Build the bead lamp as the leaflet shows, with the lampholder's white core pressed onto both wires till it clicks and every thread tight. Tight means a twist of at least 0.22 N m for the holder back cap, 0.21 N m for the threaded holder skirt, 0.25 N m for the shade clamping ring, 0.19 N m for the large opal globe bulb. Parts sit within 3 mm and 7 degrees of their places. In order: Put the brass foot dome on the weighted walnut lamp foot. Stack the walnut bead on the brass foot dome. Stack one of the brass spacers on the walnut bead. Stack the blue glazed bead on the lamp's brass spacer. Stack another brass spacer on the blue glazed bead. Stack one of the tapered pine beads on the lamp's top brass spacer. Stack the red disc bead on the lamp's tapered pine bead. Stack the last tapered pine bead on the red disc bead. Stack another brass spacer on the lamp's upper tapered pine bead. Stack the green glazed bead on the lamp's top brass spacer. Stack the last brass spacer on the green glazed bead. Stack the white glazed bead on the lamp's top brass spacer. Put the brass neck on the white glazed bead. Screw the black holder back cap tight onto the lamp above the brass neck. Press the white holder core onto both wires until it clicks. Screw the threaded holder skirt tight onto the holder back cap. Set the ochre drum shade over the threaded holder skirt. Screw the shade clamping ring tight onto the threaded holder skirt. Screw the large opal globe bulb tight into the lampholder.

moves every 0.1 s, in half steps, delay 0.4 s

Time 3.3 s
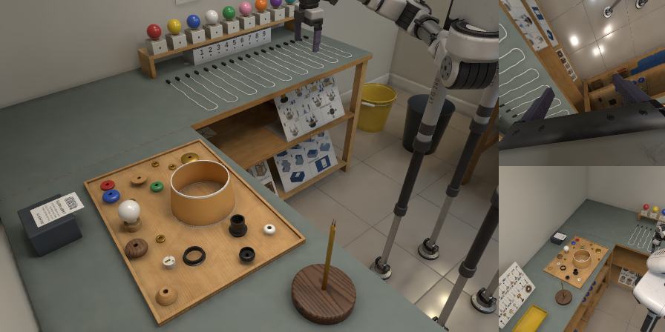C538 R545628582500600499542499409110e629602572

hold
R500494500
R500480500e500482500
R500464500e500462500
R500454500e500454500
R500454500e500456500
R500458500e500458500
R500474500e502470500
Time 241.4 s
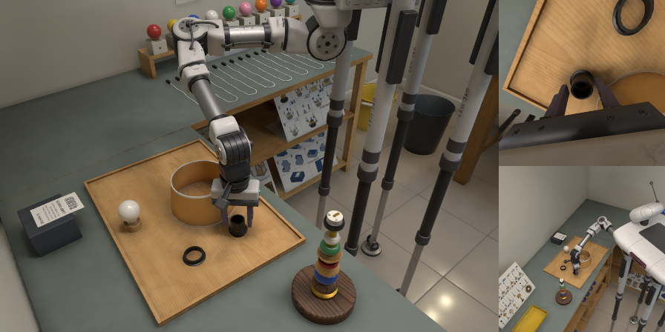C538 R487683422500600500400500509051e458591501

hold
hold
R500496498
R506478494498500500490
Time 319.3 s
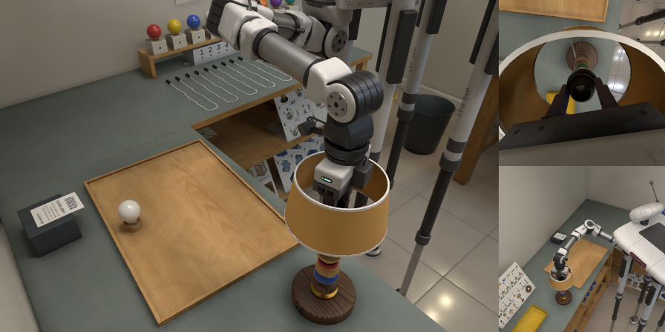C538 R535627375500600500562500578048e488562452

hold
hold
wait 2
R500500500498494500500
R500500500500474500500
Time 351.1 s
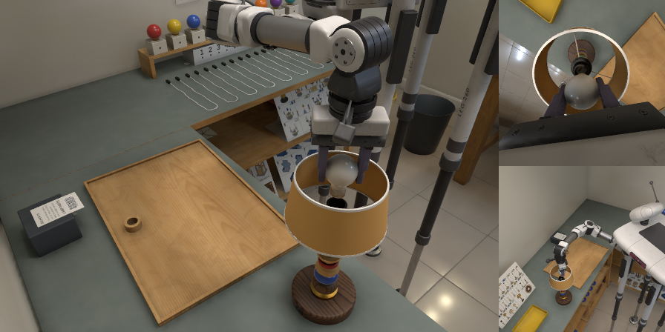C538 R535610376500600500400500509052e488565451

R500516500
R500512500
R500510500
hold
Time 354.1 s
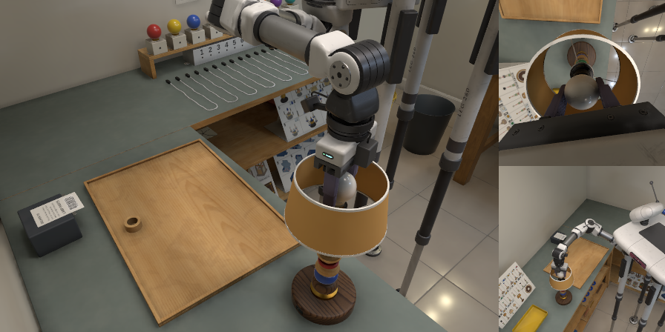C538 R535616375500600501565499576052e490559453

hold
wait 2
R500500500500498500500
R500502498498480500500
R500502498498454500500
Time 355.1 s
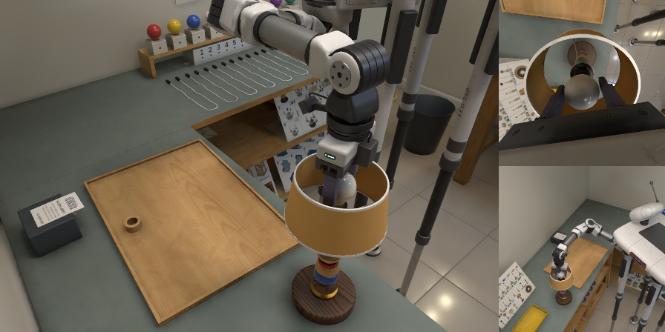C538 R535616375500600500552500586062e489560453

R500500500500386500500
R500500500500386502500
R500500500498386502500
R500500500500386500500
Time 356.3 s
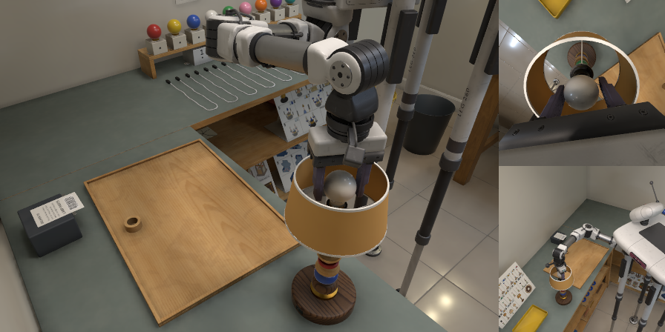C538 R535616375500600500405500468062e486573449

R500500500500386500500
R500498502500386502500
R500500500500386502500
R500500500500386500500
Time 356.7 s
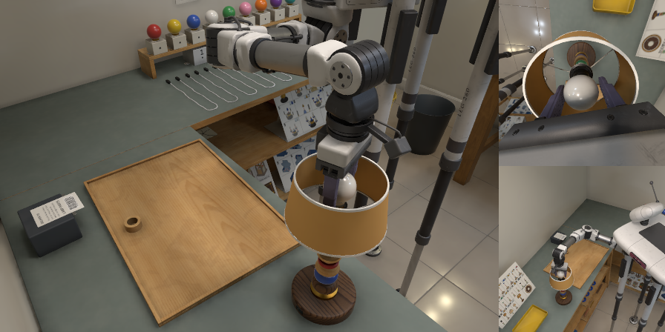C538 R535616375500600500451500413062e486575449

R500500500500386500500e500490504
R500500500500386500500e500482506
R500500502500386502500
R500500500500386502500
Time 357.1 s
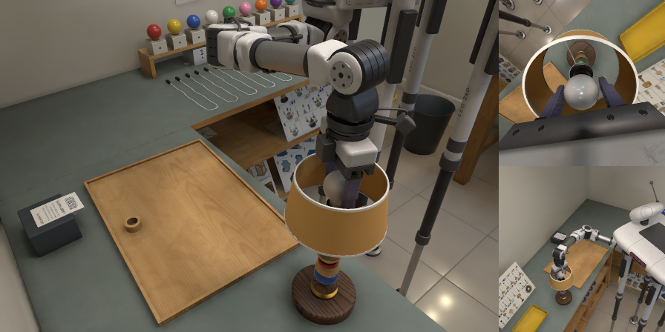C538 R535616375500600500542500409062e486576448

R500500500500388500500
R500500500500394500500
R498500500500412500500
R500500500500436502500
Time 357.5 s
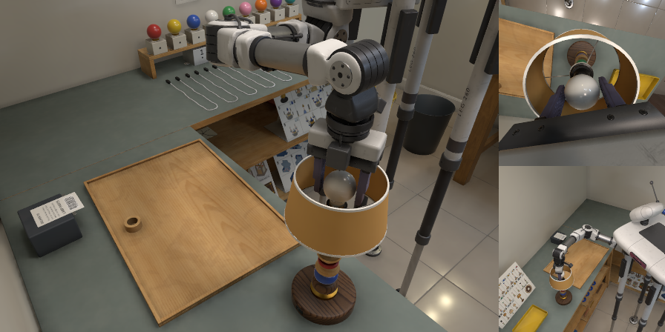C538 R535616375500600500595500470062e486575449

R500500500500464502500
R500500500500486500500
R500500500
hold
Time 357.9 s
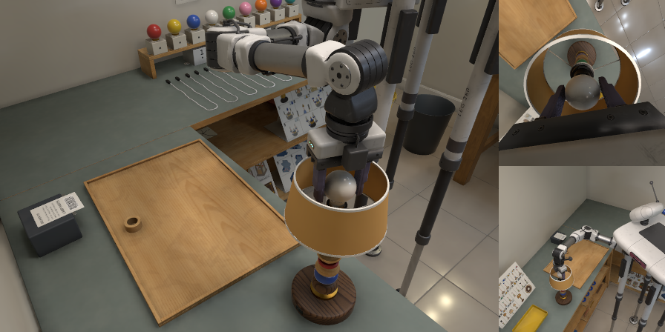C538 R535616375500600500594500534062e486577448

R500500500500500500485
hold
hold
hold
hold
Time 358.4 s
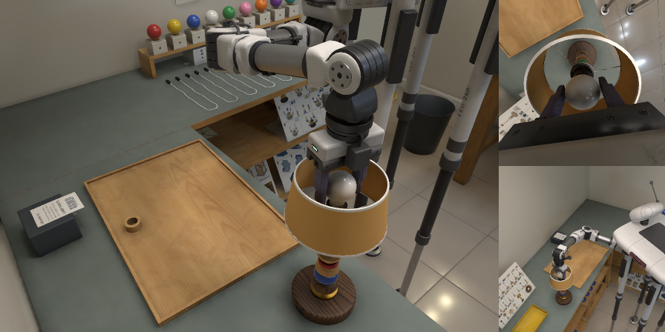C538 R535616375500600500592500540062e486577448

hold
R498500500500502500500
R500500500500520500500
R500500500500546500490
R500500500500574500500
R500500500500596498500
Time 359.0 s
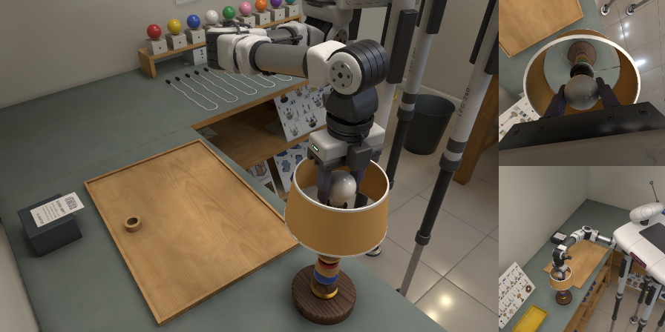C538 R535616375500600500592500540053e486577448

R500502500500610498500
R500502500500614498500
R500502500500614498500
R500502498500614498500
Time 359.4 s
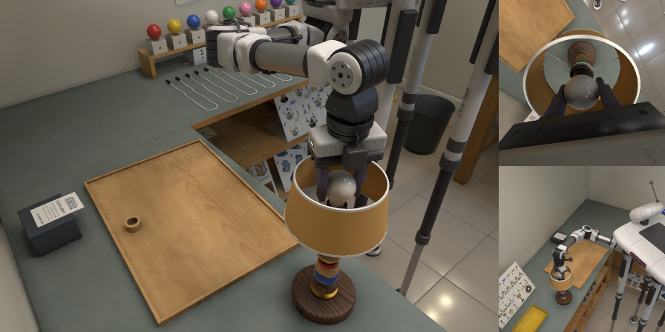C538 R535616375500600500600500500053e486575449

R500502498498614498500
R500502498498612498500
R500502498498612498500
R500502498498614498500
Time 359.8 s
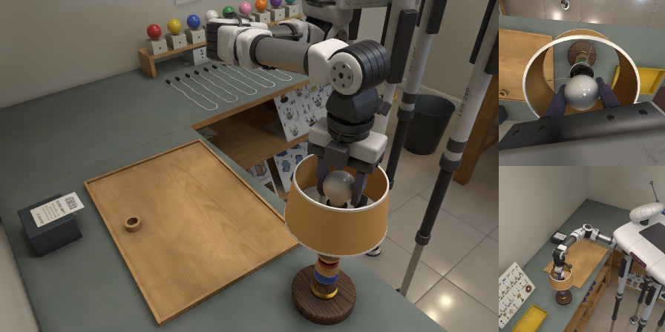C538 R535616375500600501568501426053e487572449

R498502498498614498500
R498502498498614500500
R498502498498614500500
R498502500498614500500
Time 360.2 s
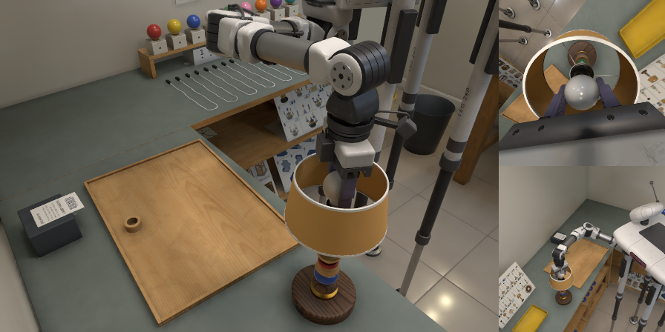C538 R535616375500600501502501400053e487569450

R498502500498614500500
R500502500498614500500e500492504
R498502500500614500500e498508498
R498502500500614500500
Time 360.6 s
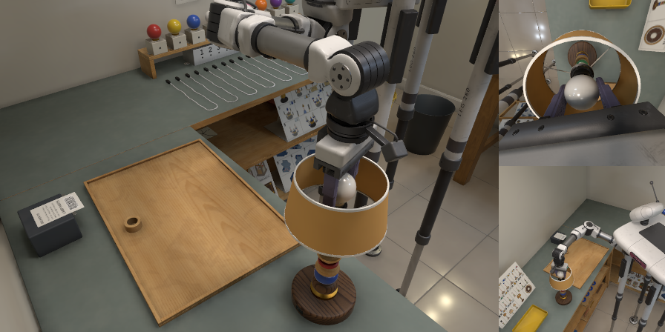C538 R535617375500600501427501432053e488565451

R500502500500614500500e500496502
R500502500500614500500e498506498
R500502500500614500500
R500502500500614500500e498506500
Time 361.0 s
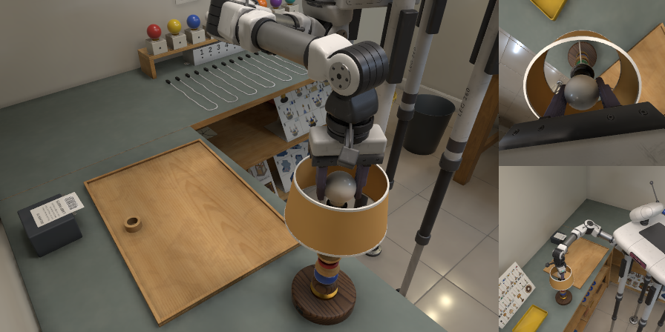C538 R535617375501600500402501519053e488562452

R500502500500612500500e498508498
R500502500500612498500
R500502500500612498500
R500502500500608498500
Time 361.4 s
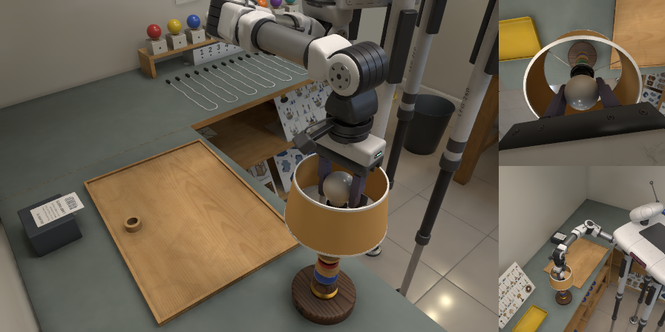C538 R535617375500600500448500585053e488563452

R500502500500588498500
R500502500500564500500
R502502500500536500500
R500502500500514500500
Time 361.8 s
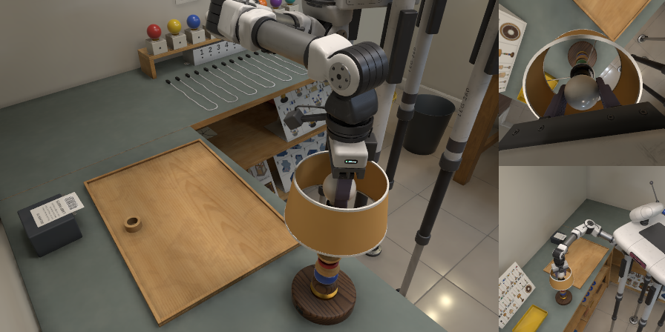C538 R535617375500600500527500596053e489560453

R500502500
hold
R500502500500500500510
hold
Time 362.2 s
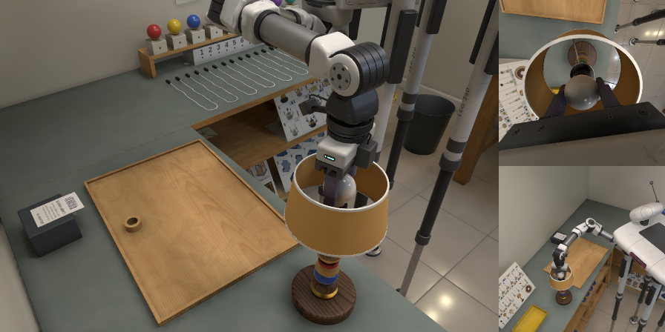C538 R535617375500600500563500578053e490557453

hold
hold
hold
hold
R500500500500496500500
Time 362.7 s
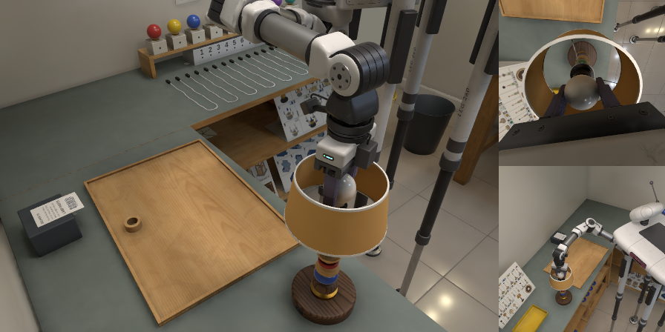C538 R535617375500600500563500577055e490557453

R500500500500478500500
R500500500500456500500
R500500500500426500500
R500500500500402500500
R500500500500390500500
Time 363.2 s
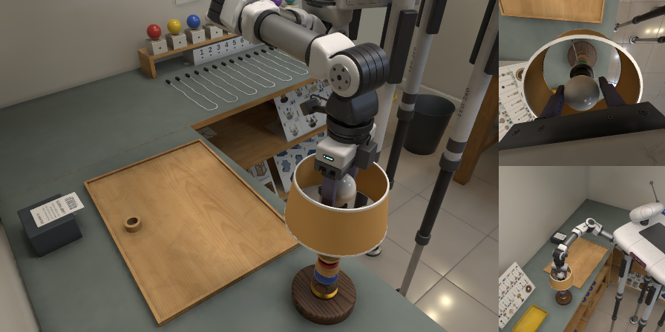C538 R535617375500600500563500578063e490558453

R500498500500388500500e490530494
R500500498500388502500
R500500498498386502500
R500500500498386500500
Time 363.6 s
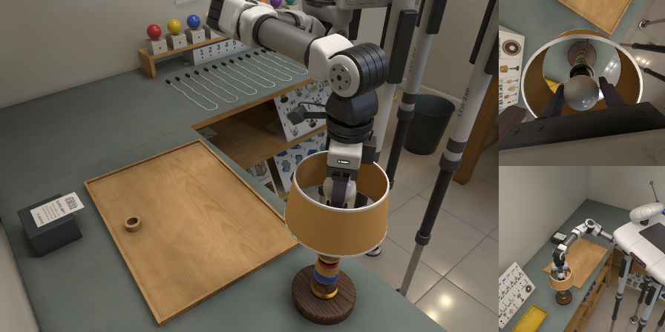C538 R535617375500600500517500599063e488561453

R498500502500386500500
R500500500500386502500
R500500498500386502500
R500500498500388502500
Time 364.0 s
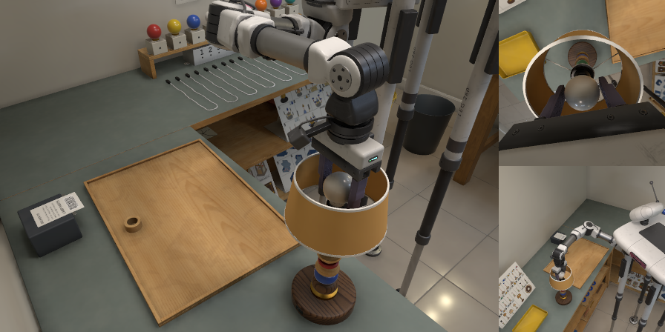C538 R535617375500600500439500579063e487566451

R500500500500388500500
R500502502500386500500
R500500500500386500500
R502500500500386502500e500520494
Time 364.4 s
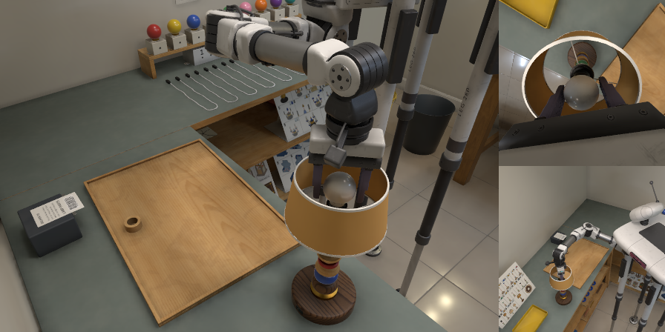C538 R535617375500600500400500507063e486570450

R502500500498386502500
R502500500500386500500e498506502
R500500500500388500500e500488504
R500500500500388502500
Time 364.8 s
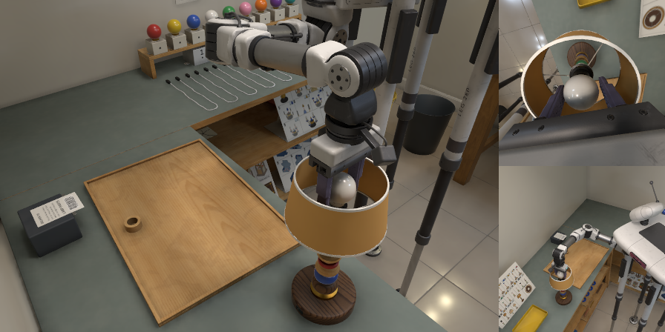C538 R535617375500600500435500424063e486575449

R500500500500386502500
R500500500500386500500
R500500500500386500500e500502500
R500500500500386502500e500486506
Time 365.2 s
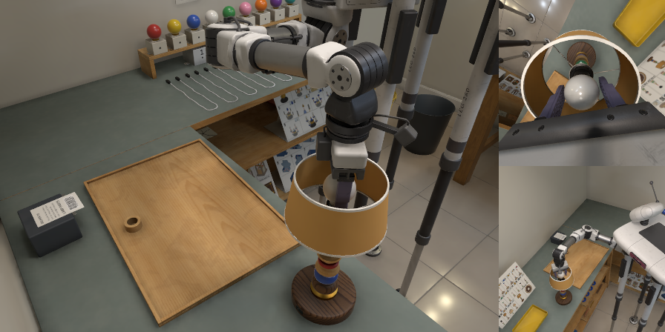C538 R535617375500600500502500400063e486575449

R500500500500386502500
R500498500500390500500
R498500500500394500500
R498500500500412502500
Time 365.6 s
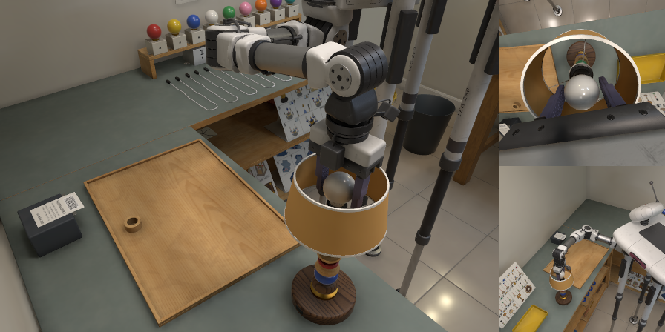C538 R535617375500600500582500443063e486575449

R500502502500436502500
R502500500500464500500
R500500500
R500500500500498500500
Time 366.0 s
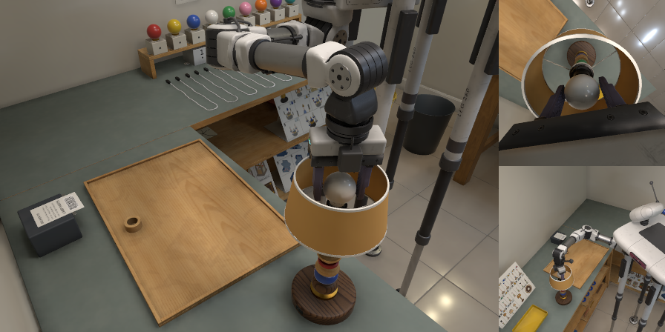C538 R535617375501600500600499510063e486576449

hold
R500500500500500500484
hold
hold
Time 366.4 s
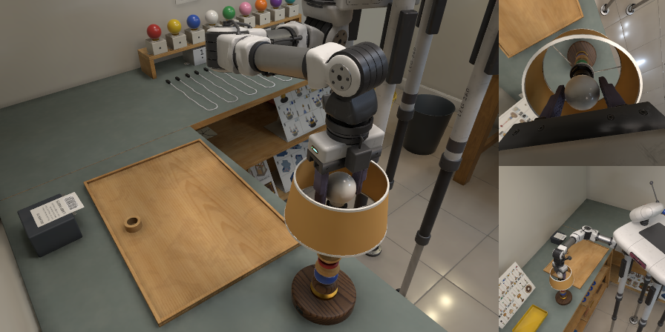C538 R535617375500600500592500540063e486577449

hold
hold
hold
R500500500500502500500
R500500500500520500500
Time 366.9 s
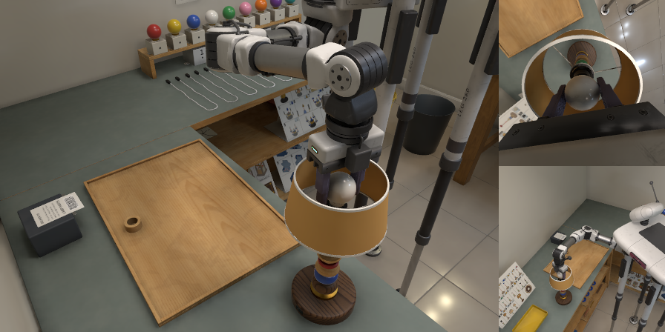C538 R535617375500600500592500540053e486577449

R500500500500544500490
R500500500500574500500
R500500500500598498500
R500500500500610498500
R500500498500612498500
